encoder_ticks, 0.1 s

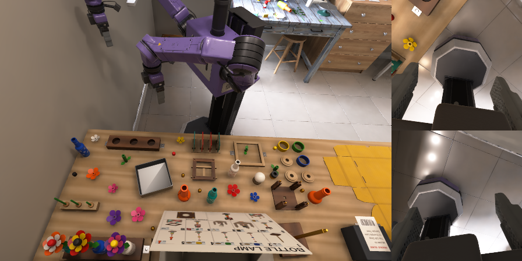R joints 151 43 41 90 -14 -111 65, 503 -288 311, 0 0 -100, 0 -100 0, 94. L joints 150 29 50 113 -17 -87 82, 410 101 241, 0 0 -100, 0 -100 0, 94. Torso joints 650. Base. Camera 590 706 833, -32 -48 -81, -87 49 5
3766,2532,2514,3069,1892,782,2786,94,3760,2373,2615,3329,1852,1062,2986,94,650,0,0,2048

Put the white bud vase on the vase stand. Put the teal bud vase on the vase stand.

3765,2530,2514,3069,1892,783,2787,94,3760,2376,2613,3332,1849,1064,2985,94,650,4,0,2086
